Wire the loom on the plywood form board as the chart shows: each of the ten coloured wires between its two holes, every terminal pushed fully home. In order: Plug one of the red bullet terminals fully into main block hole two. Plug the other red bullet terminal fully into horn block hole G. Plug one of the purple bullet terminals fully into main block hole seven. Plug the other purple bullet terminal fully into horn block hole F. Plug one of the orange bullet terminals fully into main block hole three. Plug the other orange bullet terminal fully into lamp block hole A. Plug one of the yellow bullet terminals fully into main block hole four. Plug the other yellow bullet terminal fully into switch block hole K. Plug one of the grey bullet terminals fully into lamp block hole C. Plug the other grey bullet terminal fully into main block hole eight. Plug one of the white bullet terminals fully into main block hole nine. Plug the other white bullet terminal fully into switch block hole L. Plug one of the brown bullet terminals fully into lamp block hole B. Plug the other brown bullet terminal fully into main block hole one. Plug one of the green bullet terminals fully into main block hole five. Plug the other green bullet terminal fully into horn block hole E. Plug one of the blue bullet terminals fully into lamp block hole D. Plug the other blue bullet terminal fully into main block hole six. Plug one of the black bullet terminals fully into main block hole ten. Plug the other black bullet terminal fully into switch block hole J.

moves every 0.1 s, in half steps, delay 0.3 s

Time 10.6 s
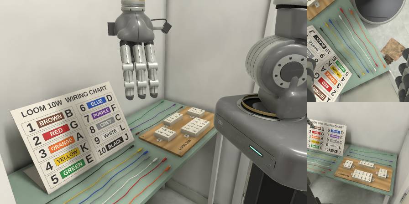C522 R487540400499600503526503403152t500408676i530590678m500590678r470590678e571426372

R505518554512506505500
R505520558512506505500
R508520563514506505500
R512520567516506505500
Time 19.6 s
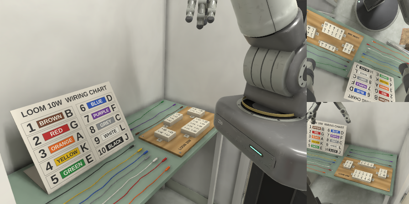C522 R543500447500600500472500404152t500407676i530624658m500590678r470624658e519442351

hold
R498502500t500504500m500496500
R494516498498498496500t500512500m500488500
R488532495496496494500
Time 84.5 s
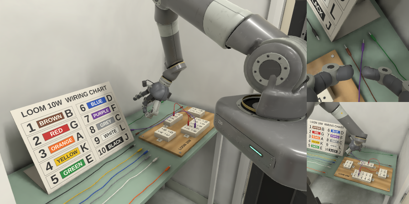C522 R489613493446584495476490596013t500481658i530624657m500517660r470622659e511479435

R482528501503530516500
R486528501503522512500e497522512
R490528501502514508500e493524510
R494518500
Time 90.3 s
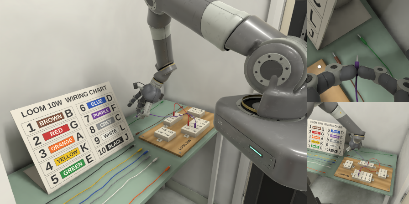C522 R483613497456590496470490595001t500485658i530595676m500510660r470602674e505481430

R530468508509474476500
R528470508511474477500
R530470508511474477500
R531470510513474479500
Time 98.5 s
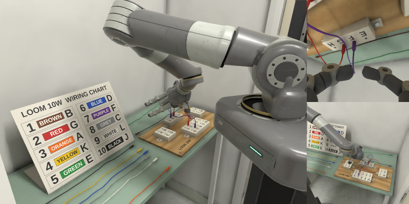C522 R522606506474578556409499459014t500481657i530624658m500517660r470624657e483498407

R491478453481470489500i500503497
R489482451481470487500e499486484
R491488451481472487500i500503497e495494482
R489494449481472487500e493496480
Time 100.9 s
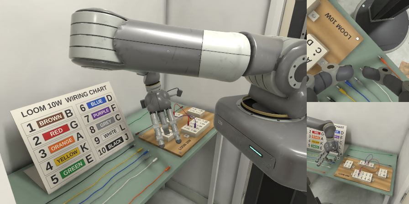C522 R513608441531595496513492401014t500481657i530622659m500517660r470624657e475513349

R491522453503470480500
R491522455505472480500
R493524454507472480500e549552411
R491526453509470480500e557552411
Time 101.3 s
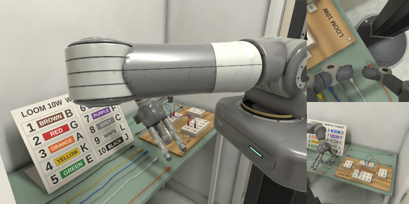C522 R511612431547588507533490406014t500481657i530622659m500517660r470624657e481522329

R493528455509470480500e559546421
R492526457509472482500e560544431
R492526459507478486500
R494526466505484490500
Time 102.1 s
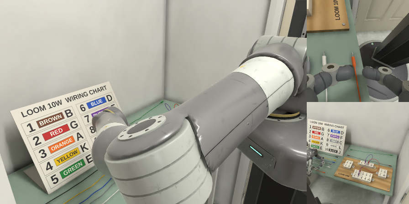C522 R508623413558572537564488424014t500481657i530622659m500517660r470624657e503539301

R504506504
R511514511
R519526519
R523536523500502500500
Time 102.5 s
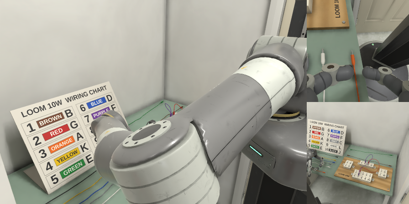C522 R508623413558573537564488424014t500481657i530622659m500517660r470624657e502539302

R519538519
R513532513
R508522506
R504514502500500500500
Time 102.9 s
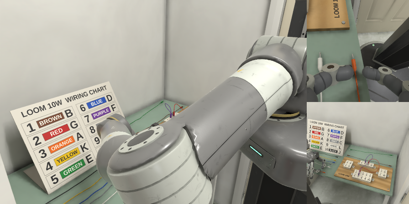C522 R513630417559573536563488423014t500481657i530622659m500517660r470624657e500544305

R500510500
hold
Rt500500501
hold
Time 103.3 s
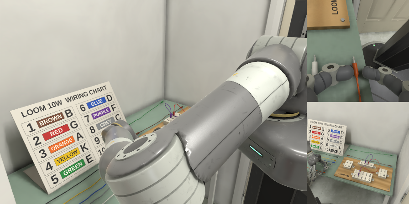C522 R514634419559572536563488423013t500481657i530622659m500517660r470624657e500546306

hold
Rt500504501i500503498m500495500
hold
Rm500495500
Rt500504500m500495500
Rm500495500
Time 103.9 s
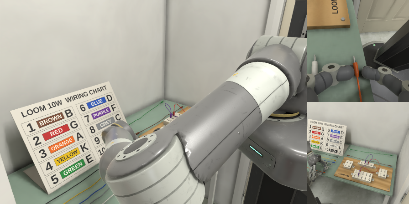C522 R514634419558573537563488423008t500483657i530623658m500514660r470624657e500546306

Rt500503500m500495500
Rt500500499m500497498
Rt500503498i500495505m500492495r500495504
Rt500507495i500493506m500487491r500493506
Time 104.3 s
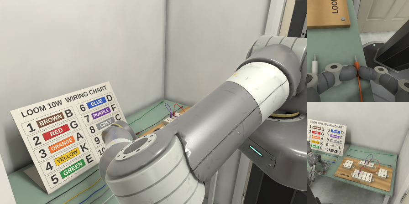C522 R514634419558573536563488423002t500486658i530624657m500511661r470624657e500546306

Ri500493506m500487491r500492506
Rt500509495i500490508m500486491r500492506
R500498500i500493505r500492506
R500490500i500495503r500492505
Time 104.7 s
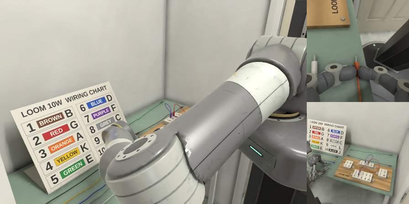C522 R514634419558573536563488423002t500485657i530617664m500510660r470619662e500546306

R500482500t500508496i500497502m500488493r500492505
R500474500t500505497m500492496r500492505e502490494
R500468500t500504498m500494497r500492505e502488494
R500468500r500492504e502488494
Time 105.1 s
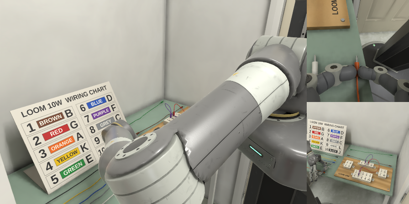C522 R514632419558573536563488423002t500485658i530605672m500510660r470609668e500545306

R500476500r500492504
R500486500r500493504
hold
hold
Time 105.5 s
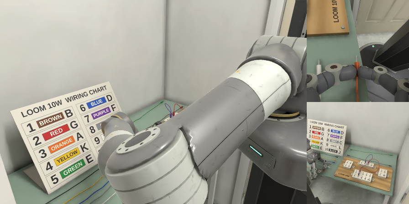C522 R514626419558573536563488423002t500485658i530605672m500510660r470600673e500542305

hold
R509474513491502512500t500505497m500493497r500499500
R520446527481506525500m500493496
R533432546478508531500t500506496m500491495e438420561
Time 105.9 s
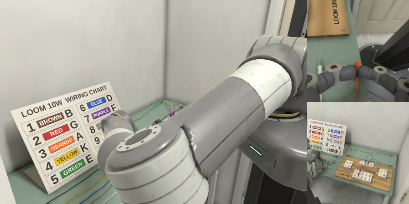C522 R514625418558573536563488423002t500485658i530605672m500510660r470595676e501542304

R543430559478506531500t500507495m500489494e433430586
R548432567478506531500t500508495m500488493
R550438571480506531500t500510494m500486492e430442638
R548448569482506529500t500511493m500485491e443454647
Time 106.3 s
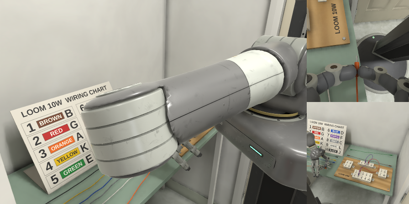C522 R520612427543588521562489422001t500485658i530605672m500510660r470594676e488526317

R544452563482506527500m500484490e457448654
R542456563483504525500t500512493m500483490
R542462567485504525500
R540466566485504525500
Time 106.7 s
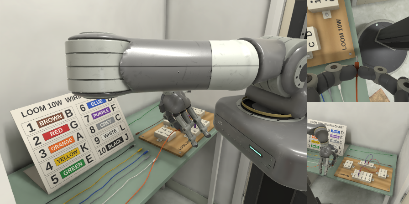C522 R530600442523597506560491421001t500485658i530605672m500510660r470594676e475514349

R540468564485504523500t500510493m500486492
R542472567485504523500t500509494m500487493
R540476568485506525500t500506496i500501499m500492496r500497501e555458651
R540482570487506525500r500498501
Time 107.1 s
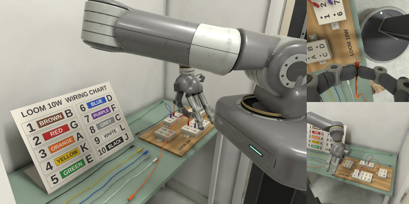C522 R538592456504600493560492420001t500486659i530605672m500510660r470594676e476500385

R538488570487504523500i500502498r500500501
R536498572487504525500r500501500
R534508574485504525500
R530520574485504525500t500507495i500506496m500491495e594520614
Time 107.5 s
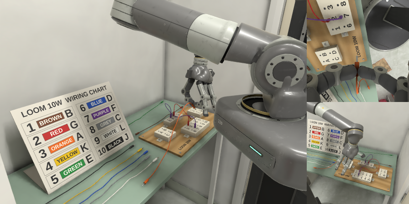C522 R546588471486597481558493419001t500486659i530602674m500510660r470593677e490492417

R522540571484504527500t500508495m500489494r500501499e594542606
R514562565484504529500t500509494m500487493e606546600
R505576556484506531500t500510493m500486492e613546589
R496580542482506533500t500511493i500506496m500484491e614556577
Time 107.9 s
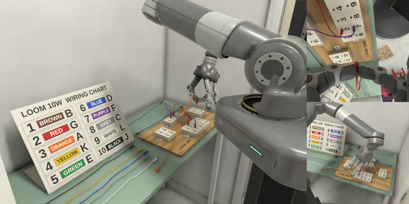C522 R552593487467589469558493419001t500486658i530602674m500510660r470594677e510494442

R491572525482506533500t500512492m500483490e603562560
R489558515484506531500e590556543
R492532506e553528523
R496510500500502506500e518506507
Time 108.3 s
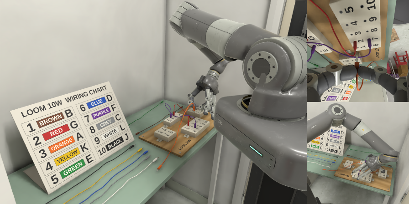C522 R551608497446574459556495418001t500486659i530602674m500510661r470595676e535506460

Re498500500
Rt500509494i500505497m500488493r500499501
Rt500507495m500492496
hold
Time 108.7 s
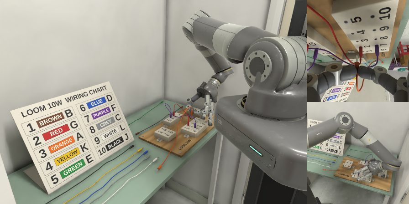C522 R550612497440567457556497417001t500486659i530603674m500510661r470595676e542510463

hold
hold
hold
hold
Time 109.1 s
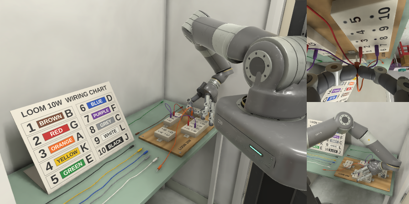C522 R550612497440567457555497417001t500486658i530607671m500510661r470594677e541510463

R500502500498500500500
R500512500494500500500
R500524500490502501500
R500530500488502501500
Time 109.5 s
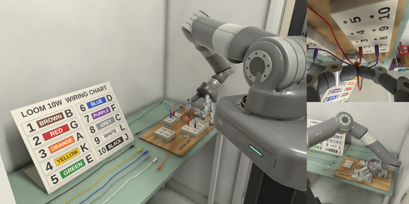C522 R550612497440567457555496417001t500486658i530607671m500511661r470594677e542510463

R500528500488500501500
R500520500492500500500t500506497m500491495r500501499
R500512500
R500508500
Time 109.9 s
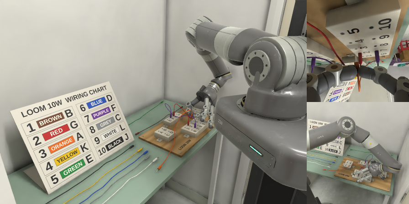C522 R550618497439563451555489417001t500486658i530607671m500511661r470594677e547516465

R500506500t500505497m500490494
R500504500
R500504500
hold
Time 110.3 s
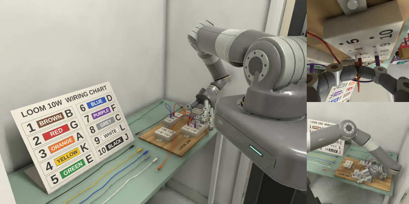C522 R550620497439562451555488417001t500486658i530607671m500511662r470595676e548518465

hold
R500504500t500508496i500501499m500486492r500502499
Rt500513493i500503498m500479486r500505498
R500506502t500519488m500470477r500504498
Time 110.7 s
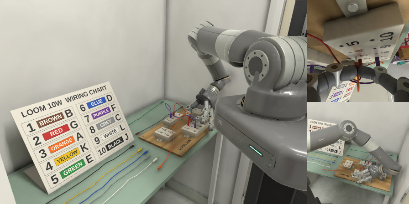C522 R550621497439563451555488417001t500486658i530607671m500511662r470595676e548518465

R500508502t500522485i500503498m500466471r500501500
R500508500t500524482i500501499m500462467r500498501
R500506498i500499501r500497502
R500506498
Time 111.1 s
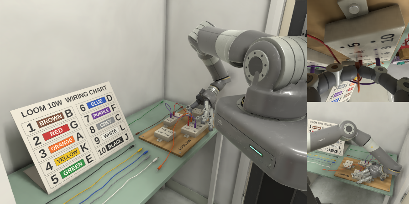C522 R550621498439563451555488417001t500487658i530609669m500511662r470598674e549519465

R498508498i500497502r500498501
R498510498i500498501
R498510498
R500512498i500499500
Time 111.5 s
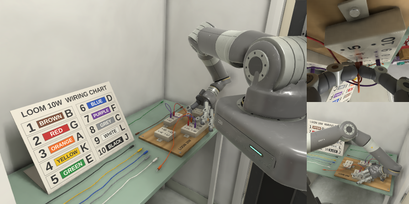C522 R550622498439563451555488417001t500487658i530608670m500511662r470596676e549520465

R498512498i500497502
R498514498i500496502
R498512498
R498512498
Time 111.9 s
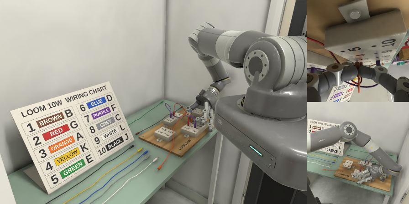C522 R550623498439563451555488417000t500488657i530605671m500512663r470595676e549520465

R498512498t500523484i500497501
hold
Ri500496502
Rt500523483i500496502
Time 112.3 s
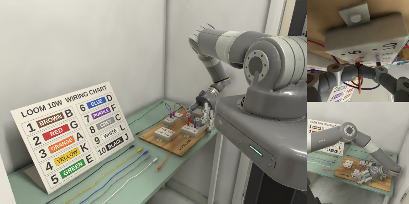C522 R550624498439563451555488417000t500488657i530601674m500512663r470595676e549521466

hold
hold
R500506498t500516489i500506497m500469476r500508496
R500502498t500503496i500517490m500488490r500519490
Rt500494500m500503497r500522486
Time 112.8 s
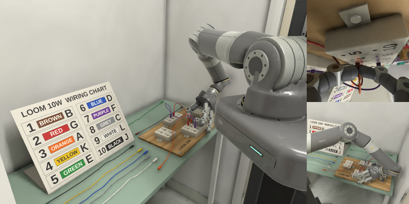C522 R550624498439563451555488417000t500488657i530596676m500512663r470595676e549521466

R500498500t500492500i500521486m500506497r500520486
R500482500t500492501i500515488m500507498r500512490
R498464498500502500500t500496501i500511491m500505500
R494458492504512494500m500502501r500509492
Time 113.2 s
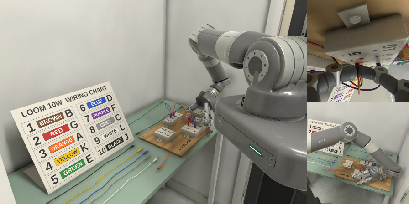C522 R550624498439563451555488417005t500484657i530614666m500513659r470615666e549521466

R493458488507522486500m500500501r500505496
R491458485507526482500r500505496
R491462481507528480500r500502498
R489466477507530480500
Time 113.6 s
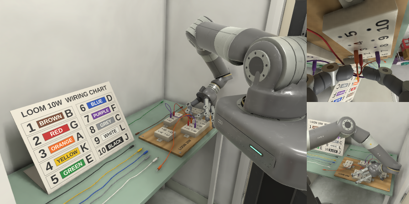C522 R549615497438567459546488412014t500480658i530624657m500518660r470623659e542511463

R483468475505530480500e425452454
R482470473503530480500r500502498e425458450
R482474471503530480500
R482478469501530478500
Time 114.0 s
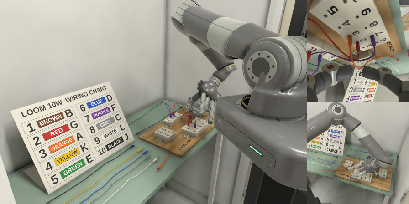C522 R547608492441578477523488403014t500480658i530624657m500517660r470623659e527498454

R480480465499530478500
R478482465497530480500
R478486465497530480500
R478490465495530478500
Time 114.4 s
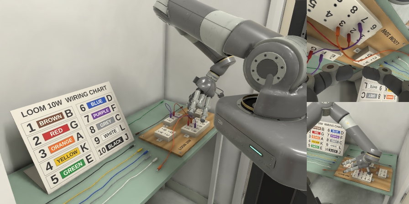C522 R543603486451587491497489401014t500480658i530624657m500517660r470623659e511490441

R476490463493530478500e438492422
R476492463493530480500e442496423
R478496465493530480500
R478498465491530481500
